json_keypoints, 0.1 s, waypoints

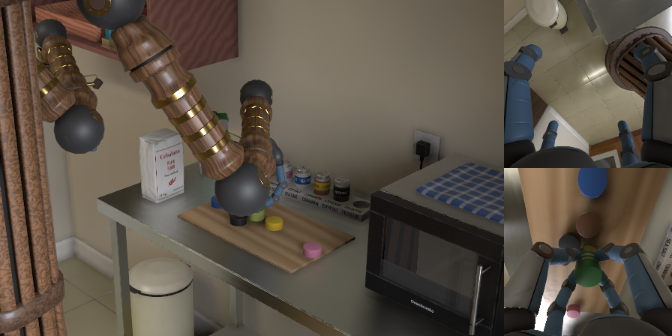R 553 -274 59, 0 0 -100, 60 -80 0, 39, tips 0 -30 176, 29 0 176, 0 29 176, -28 -1 176. L 439 271 162, 0 0 -100, 0 -100 0, 195, tips 0 110 179, 110 0 179, 0 -110 179, -110 0 179. Camera -1085 -1247 988, 79 47 -40, 52 -86 0
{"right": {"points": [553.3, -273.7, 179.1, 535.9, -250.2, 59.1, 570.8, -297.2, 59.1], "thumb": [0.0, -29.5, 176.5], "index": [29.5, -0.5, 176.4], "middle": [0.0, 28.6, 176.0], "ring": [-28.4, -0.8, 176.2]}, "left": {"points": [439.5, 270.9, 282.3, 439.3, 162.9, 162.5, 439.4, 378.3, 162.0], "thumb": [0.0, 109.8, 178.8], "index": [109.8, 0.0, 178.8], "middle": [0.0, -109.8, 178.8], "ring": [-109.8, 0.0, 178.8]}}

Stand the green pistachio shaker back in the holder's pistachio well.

{"right": {"points": [573.2, -304.6, 209.7, 560.2, -286.7, 89.8, 586.1, -321.6, 89.6], "thumb": [0.0, -21.5, 172.8], "index": [15.1, 0.0, 169.9], "middle": [-0.1, 14.7, 169.7], "ring": [-14.0, -0.3, 169.7]}, "left": {"points": [439.2, 270.9, 282.3, 439.1, 162.9, 162.6, 439.0, 378.3, 162.1]}}
